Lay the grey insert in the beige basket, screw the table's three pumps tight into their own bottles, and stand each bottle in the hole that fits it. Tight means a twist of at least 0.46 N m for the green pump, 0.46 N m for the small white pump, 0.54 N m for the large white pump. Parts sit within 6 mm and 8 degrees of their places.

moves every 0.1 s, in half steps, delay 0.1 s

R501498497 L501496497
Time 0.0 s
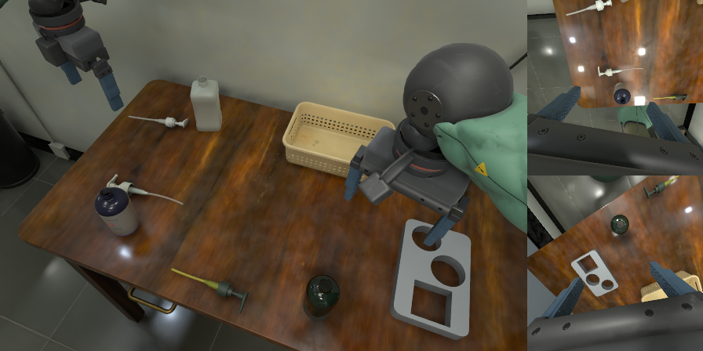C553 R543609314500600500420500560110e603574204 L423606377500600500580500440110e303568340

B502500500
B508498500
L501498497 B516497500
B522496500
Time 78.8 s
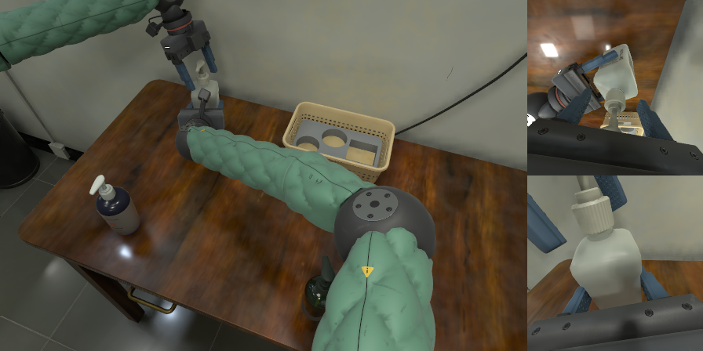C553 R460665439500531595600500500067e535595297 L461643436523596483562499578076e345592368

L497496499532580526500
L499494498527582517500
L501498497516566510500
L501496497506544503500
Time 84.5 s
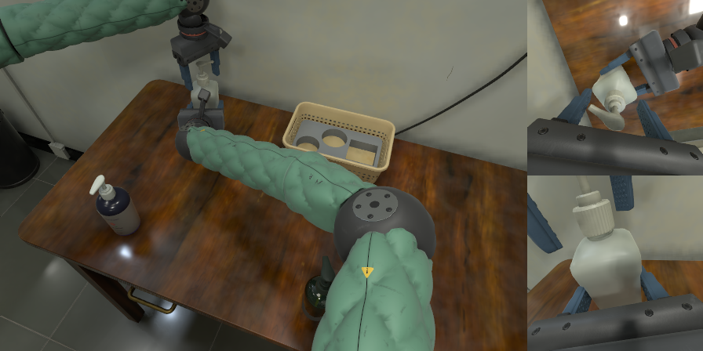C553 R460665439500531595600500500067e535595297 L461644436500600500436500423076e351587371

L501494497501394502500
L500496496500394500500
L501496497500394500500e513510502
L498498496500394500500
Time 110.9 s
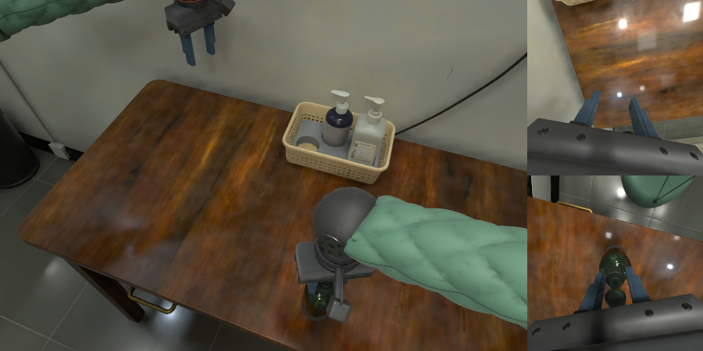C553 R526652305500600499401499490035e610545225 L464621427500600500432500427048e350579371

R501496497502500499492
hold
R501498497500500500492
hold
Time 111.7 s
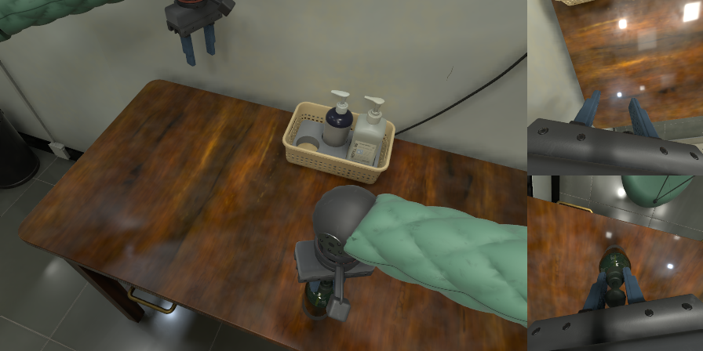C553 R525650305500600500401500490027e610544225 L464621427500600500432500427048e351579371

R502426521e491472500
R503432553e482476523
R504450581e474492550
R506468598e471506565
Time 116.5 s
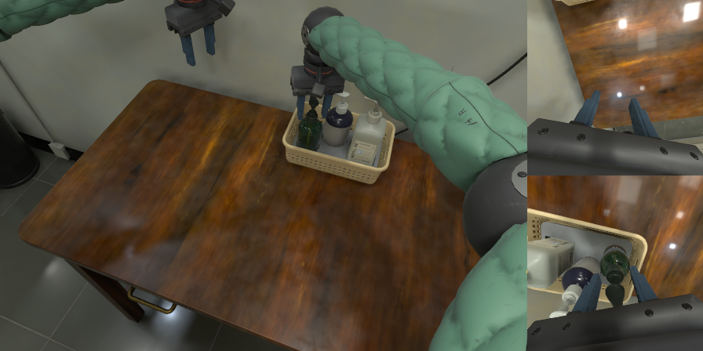C553 R529647408500600499401500490048e559566286 L464621427500600500432500427048e350579371

R496406479e495468498
R492408459e511460486
R488420443e522460477
R485436436e526466473
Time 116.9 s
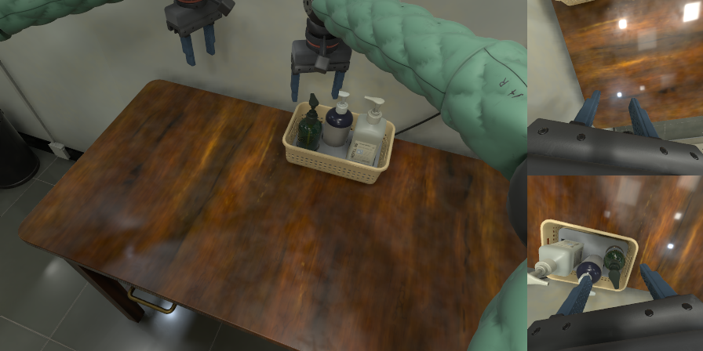C553 R527628403500600500401500490080e562555282 L464621427500600500431500427048e350579371

R488458447e516482483
R493474465
R496488484
hold
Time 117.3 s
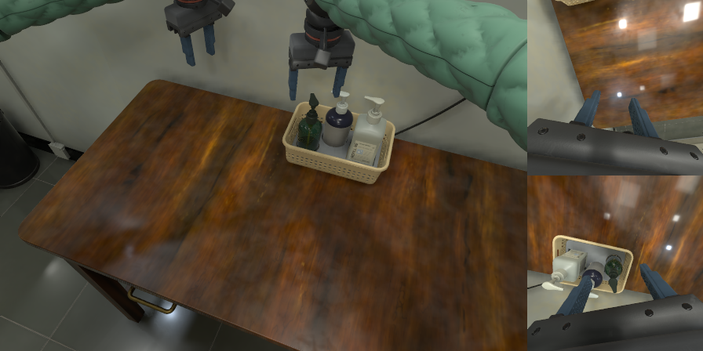C553 R525621394500600500401500489080e569546275 L464621426500600500432500427048e350579371

hold
R500496496
hold
hold
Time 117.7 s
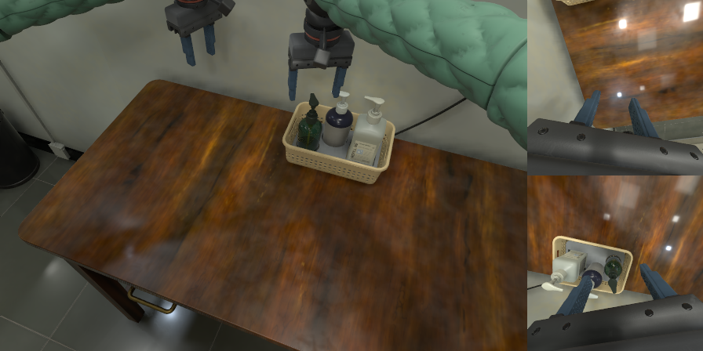C553 R525621394500600499401500490080e569546275 L464621427500600500432500427048e351579371

R500496496
R500496496
hold
hold
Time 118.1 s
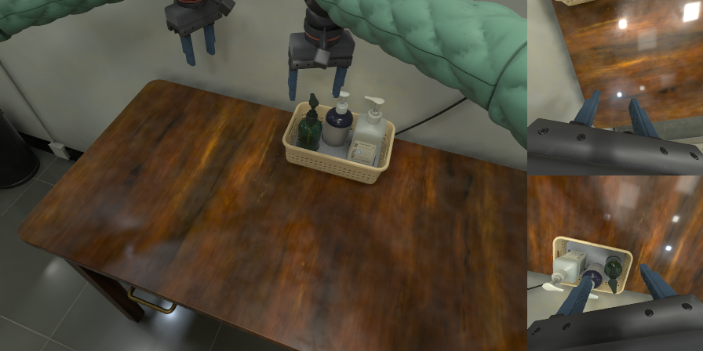C553 R525621393500600499401500490080e570546275 L464621427500600500432500427048e351579371

hold
hold
hold
hold
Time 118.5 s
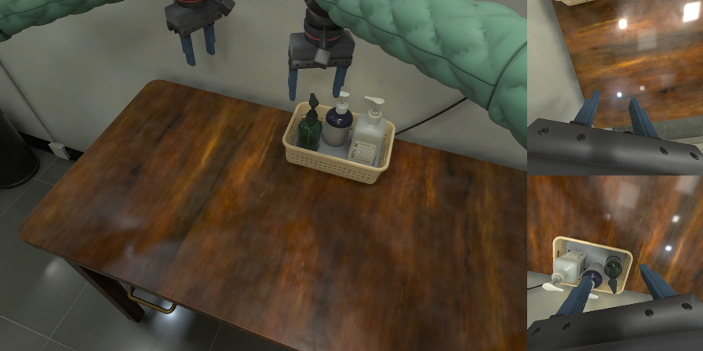C553 R525620393500600499401500490080e570546275 L464621427500600500432500427048e351579371

done
